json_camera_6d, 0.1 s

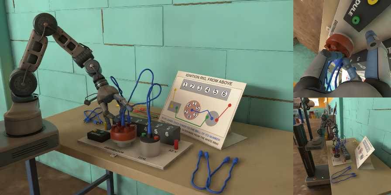R -121 92 1256, 47 86 -20, 70 -22 68, 6, tips 0 -12 156, 97 0 156, 0 14 157, -98 0 156. Base. Camera 529, -2 -96 -27
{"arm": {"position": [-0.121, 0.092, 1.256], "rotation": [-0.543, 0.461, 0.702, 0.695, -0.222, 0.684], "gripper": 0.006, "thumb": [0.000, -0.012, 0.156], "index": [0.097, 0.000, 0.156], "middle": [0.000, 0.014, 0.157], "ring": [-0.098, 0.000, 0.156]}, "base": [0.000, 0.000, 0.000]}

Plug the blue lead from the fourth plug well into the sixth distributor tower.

{"arm": {"position": [-0.121, 0.093, 1.255], "rotation": [-0.544, 0.458, 0.702, 0.697, -0.220, 0.683], "gripper": 0.000, "thumb": [0.000, 0.000, 0.150], "index": [0.097, 0.000, 0.156], "middle": [0.000, -0.006, 0.146], "ring": [-0.097, 0.000, 0.156]}, "base": [0.000, 0.000, -0.001]}
